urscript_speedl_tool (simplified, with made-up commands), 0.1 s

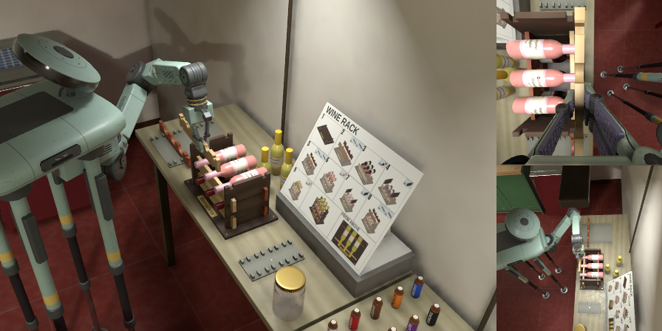R -139 980 1405, 10 98 -18, -88 0 -48, 12. Base. Camera 1238, 1 60 80, 100 -1 0

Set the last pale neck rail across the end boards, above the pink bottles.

speedl(in_tool([0.154, -0.048, 0.070, -0.02, -0.03, -0.04]), a=5)
rq_move(255)
set_base([0.000, 0.000, 0.00])
